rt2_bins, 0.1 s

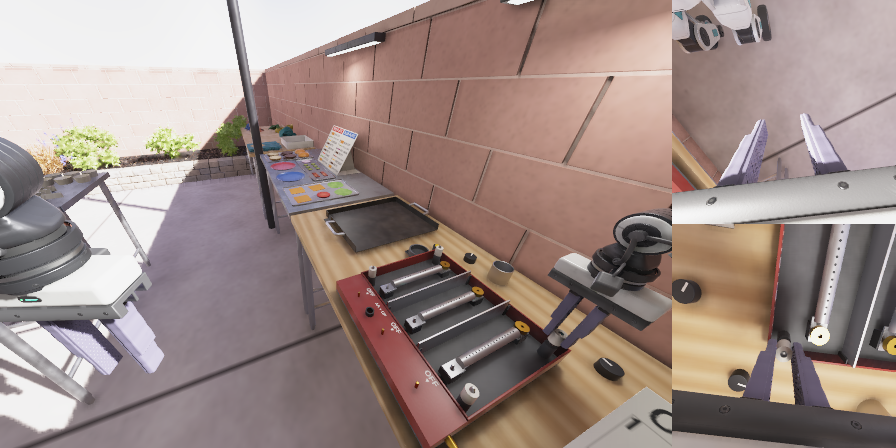R 420 -477 941, 0 1 -100, 94 35 1, 20. L 330 270 1065, 0 0 -100, 0 100 0, 47. Base. Camera 160 -3 1381, 85 -3 -52, -3 -100 0

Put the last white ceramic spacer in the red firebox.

0 128 128 126 128 128 128 254 128 128 128 128 128 128 162 128 128 128
